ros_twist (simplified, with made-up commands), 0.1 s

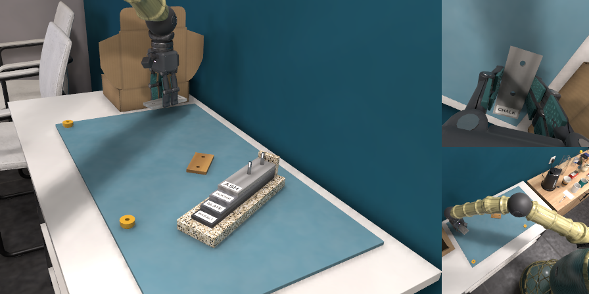R 956 -114 79, 2 -2 -100, 37 93 -1, 49. Base. Camera -56 -766 515, 82 37 -45, 43 -90 5

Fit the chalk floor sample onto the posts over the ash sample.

twist: {linear: {x: -0.110, y: -0.174, z: 0.022}, angular: {x: -0.11, y: 0.05, z: 1.50}}
gripper: {position: 0.038}
cmd_vel: {linear: {x: 0.000, y: 0.000}, angular: {z: 0.00}}
